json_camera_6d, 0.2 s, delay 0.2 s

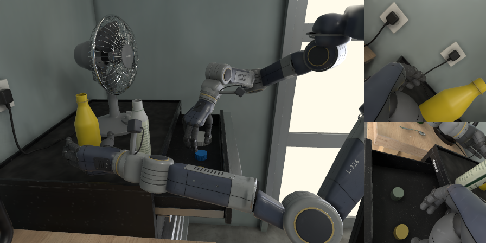R 57 72 829, 3 92 39, -69 30 -66, 50, tips 15 15 124, 24 79 125, 6 80 125, -10 40 66, -21 39 59. L -242 46 673, -40 -34 85, 92 -18 36, 89, tips 15 5 125, 21 -99 125, 4 -99 125, -12 -99 122, -28 -98 106. Camera 1351, -3 -92 -38
{"right": {"position": [0.057, 0.072, 0.829], "rotation": [0.726, 0.246, -0.642, -0.687, 0.300, -0.662], "gripper": 0.050, "thumb": [0.015, 0.015, 0.124], "index": [0.024, 0.079, 0.125], "middle": [0.006, 0.080, 0.125], "ring": [-0.010, 0.040, 0.066], "little": [-0.021, 0.039, 0.059]}, "left": {"position": [-0.242, 0.046, 0.673], "rotation": [-0.029, -0.922, -0.386, 0.915, -0.180, 0.361], "gripper": 0.089, "thumb": [0.015, 0.005, 0.125], "index": [0.021, -0.099, 0.125], "middle": [0.004, -0.099, 0.125], "ring": [-0.012, -0.099, 0.122], "little": [-0.028, -0.098, 0.106]}}

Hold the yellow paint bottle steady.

{"right": {"position": [0.058, 0.097, 0.840], "rotation": [0.726, 0.246, -0.642, -0.687, 0.300, -0.662], "gripper": 0.050, "thumb": [0.015, 0.014, 0.124], "index": [0.024, 0.079, 0.125], "middle": [0.006, 0.080, 0.125], "ring": [-0.010, 0.040, 0.066], "little": [-0.021, 0.039, 0.060]}, "left": {"position": [-0.251, 0.035, 0.694], "rotation": [-0.028, -0.923, -0.385, 0.916, -0.179, 0.361], "gripper": 0.089, "thumb": [0.015, 0.005, 0.125], "index": [0.021, -0.099, 0.125], "middle": [0.004, -0.098, 0.125], "ring": [-0.012, -0.099, 0.122], "little": [-0.028, -0.100, 0.105]}}
